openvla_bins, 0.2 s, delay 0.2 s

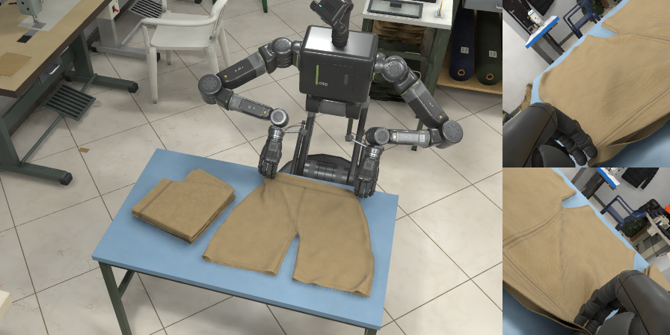R 82 27 2185, -11 81 57, -20 55 -81, 3, tips 16 38 124, 21 57 126, 4 55 125, -12 53 121, -28 62 110. L 410 93 2115, -5 82 57, 36 -52 78, 8, tips 16 -36 124, 21 -59 126, 4 -59 125, -12 -59 122, -28 -60 109. Base. Camera 1565, -1 -72 -70

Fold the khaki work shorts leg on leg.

128 125 131 128 128 128 51 129 128 128 128 130 129 128 129 128 128 132 128 128 131 128 130 125 130 128 128 128 61 128 125 129 128 127 129 128 127 128 128 127 128 128 127 128 128 128 128
